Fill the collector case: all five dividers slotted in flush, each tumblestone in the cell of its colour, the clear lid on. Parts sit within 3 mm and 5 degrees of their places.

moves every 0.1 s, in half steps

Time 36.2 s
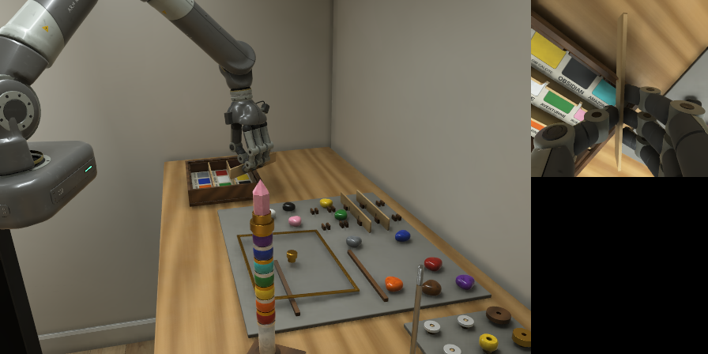C520 R482595547508599492573488432000t500488675i530509677m500510678r470511677e410468508

R441498568500536500500
R440498570500536500500
R440498570500536500500
R440498570500536500500
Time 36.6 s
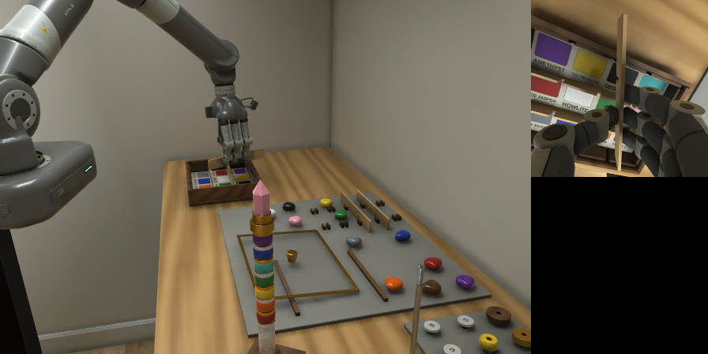C520 R467594565506599490547488413000t500488675i530509677m500510678r470511677e401472516

R442502570500536500500m500487494r500492498
R444508568500536500500e462534537
R453514555500528500500
R468522536502518501500
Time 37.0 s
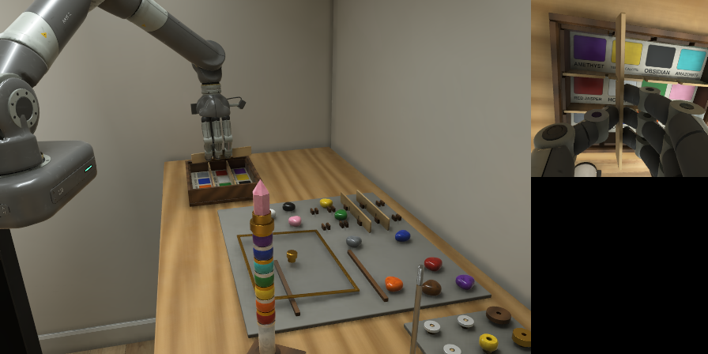C520 R454596580503599488523488403000t500488675i530509677m500510678r470511678e394479524

R487520515502510501500
R497510505
hold
hold
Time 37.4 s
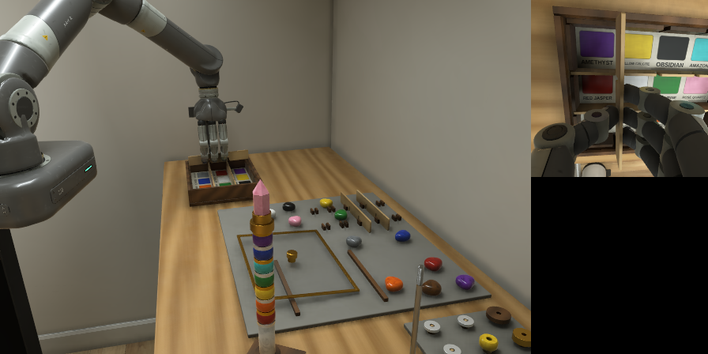C520 R453599582502599489519488402000t500488675i530509677m500510678r470511678e393482526

hold
R501500498
R499500497501500498500
R501506496506504499500
